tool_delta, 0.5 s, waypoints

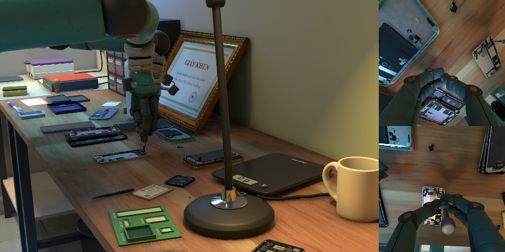R -119 321 1236, 0 100 0, 55 0 -84, 3, tips 0 -10 145, 12 10 146, -12 12 145. L -137 354 1381, -20 95 -23, -34 -29 -90, 0, tips 0 6 145, 12 -4 146, -12 -3 146. Base. Camera 391, -1 25 97, 100 2 0

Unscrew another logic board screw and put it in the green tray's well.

R500500508500500500497t500514493i500493497m500484493 L500500500t500498499i500502499m500502500 B500500500
